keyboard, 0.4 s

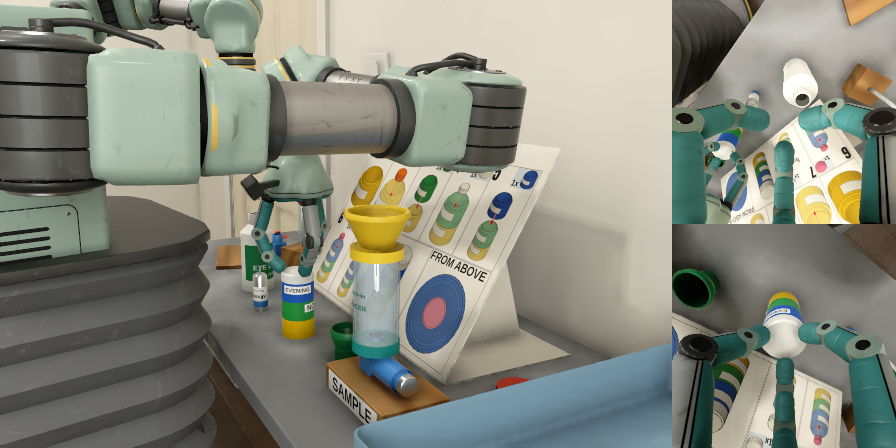R -52 238 813, -1 100 0, -45 0 89, 30, tips 0 -23 145, 21 11 146, -19 12 146. L -152 141 985, 0 100 0, -16 0 99, 28, tips 0 22 132, 19 -11 132, -19 -11 132. Base. Camera 340, 0 22 98, 100 0 0

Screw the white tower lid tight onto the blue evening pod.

R> r7 z4 thumb 0 -3 0 index 3 3 1 middle -2 1 0 L> x1
